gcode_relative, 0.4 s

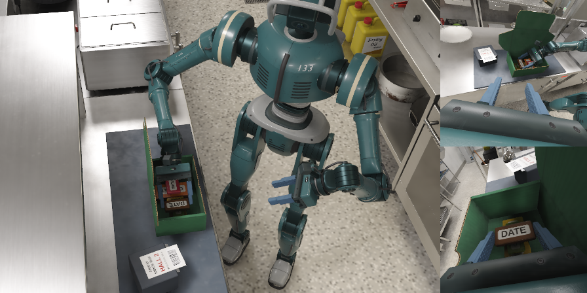R 496 -164 60, 63 51 -59, 63 -78 0, 80. L 483 142 298, 21 -79 -57, -97 -25 0, 50. Base. Camera 1425 387 1525, -61 -27 -74, -46 89 5

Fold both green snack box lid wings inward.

T1 G91 G1 X0.2 Y0.5 Z-0.9 A0.0 B0.0 C0.0 S92.0
